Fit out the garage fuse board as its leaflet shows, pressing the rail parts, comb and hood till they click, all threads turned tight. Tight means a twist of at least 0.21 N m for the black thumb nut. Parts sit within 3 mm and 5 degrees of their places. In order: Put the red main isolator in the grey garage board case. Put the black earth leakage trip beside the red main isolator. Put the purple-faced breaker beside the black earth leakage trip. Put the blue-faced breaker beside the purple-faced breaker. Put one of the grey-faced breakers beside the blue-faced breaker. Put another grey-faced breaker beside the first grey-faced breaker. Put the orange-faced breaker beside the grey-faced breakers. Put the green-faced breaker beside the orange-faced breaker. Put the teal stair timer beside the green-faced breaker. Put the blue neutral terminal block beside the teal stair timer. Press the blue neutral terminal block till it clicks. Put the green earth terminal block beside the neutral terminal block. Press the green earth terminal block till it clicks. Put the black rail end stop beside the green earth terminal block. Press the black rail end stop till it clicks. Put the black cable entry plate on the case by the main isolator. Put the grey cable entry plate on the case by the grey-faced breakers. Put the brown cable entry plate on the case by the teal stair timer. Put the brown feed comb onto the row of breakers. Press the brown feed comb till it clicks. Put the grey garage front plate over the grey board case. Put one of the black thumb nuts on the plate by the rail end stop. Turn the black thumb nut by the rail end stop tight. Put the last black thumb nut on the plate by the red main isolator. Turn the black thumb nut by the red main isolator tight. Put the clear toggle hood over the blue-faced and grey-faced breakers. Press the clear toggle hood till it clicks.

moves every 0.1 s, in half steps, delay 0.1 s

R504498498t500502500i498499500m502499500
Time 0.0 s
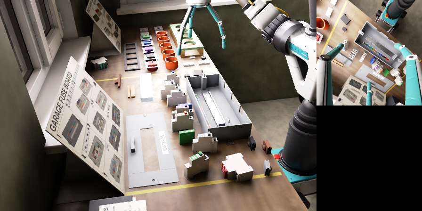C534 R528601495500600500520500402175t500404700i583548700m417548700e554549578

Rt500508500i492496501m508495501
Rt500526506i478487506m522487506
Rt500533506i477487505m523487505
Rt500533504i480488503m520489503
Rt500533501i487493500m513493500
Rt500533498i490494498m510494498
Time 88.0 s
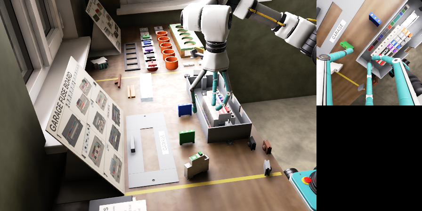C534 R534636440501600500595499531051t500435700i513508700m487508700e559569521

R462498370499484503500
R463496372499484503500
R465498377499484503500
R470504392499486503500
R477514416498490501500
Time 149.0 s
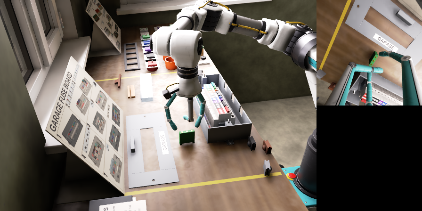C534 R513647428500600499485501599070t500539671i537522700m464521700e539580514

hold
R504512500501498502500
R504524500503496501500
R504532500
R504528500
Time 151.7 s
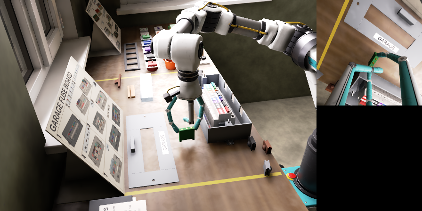C534 R514647429500600501483500599059t500539671i531517700m471517701e539581514

R504402498
R504424498
R504448498
R504474498
hold
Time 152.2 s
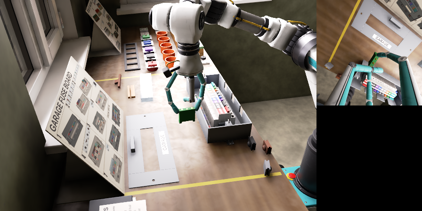C534 R514628429500600500483500599059t500539671i530517700m471517701e542572511

hold
hold
hold
B502495500
B506486500
B511475501
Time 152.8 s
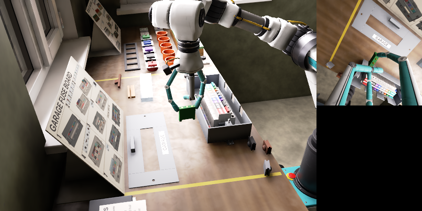C534 R514627429500600501483499599059t500539671i530517700m471517701e542572512

R500498509498500501500 B515465501
B518457501
R500496509 B521451501
B523446501
B525442501
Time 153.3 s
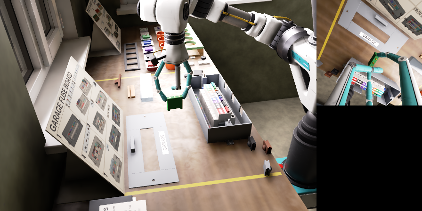C534 R502627450499600500483500599059t500539671i530517700m471517701e528572537

B526439501
B526439501
B526440501
B525443501
B523447501
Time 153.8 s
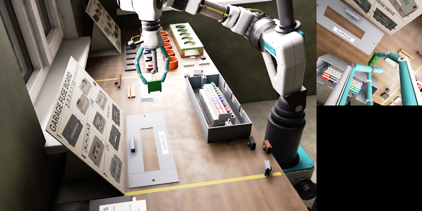C534 R486627478500600500483500598059t500539671i530517700m471517701e514572561

B520454501
B517461501
B513469500
B509479500
B504489500
